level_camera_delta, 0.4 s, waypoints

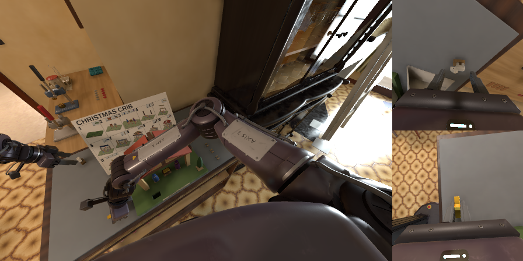R -322 614 72, -42 87 -27, -54 0 84, 12. L -621 593 303, 24 91 34, -82 0 58, 60. Base. Head -18 50. Camera 675, 0 77 63, 100 0 0

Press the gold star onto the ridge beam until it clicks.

R558367525500500500489 L500500500 B500500500
